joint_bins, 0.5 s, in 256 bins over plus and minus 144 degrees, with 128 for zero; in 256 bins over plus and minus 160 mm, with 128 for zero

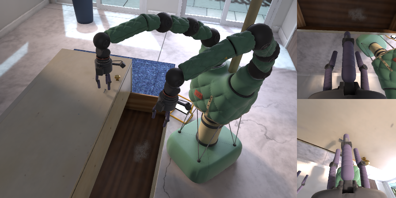R joints -1 58 2 38 -18 80 -10, 733 -205 911, 4 5 -100, 25 -97 -4, 47. L joints -8 32 10 82 -19 54 3, 611 124 897, 10 -9 -99, -26 -96 7, 62. Torso joints 100. Camera 1100 679 1692, -43 -59 -68, -83 56 5

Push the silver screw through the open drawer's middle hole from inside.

128 129 128 128 128 127 128 54 128 128 128 128 128 128 128 156 128
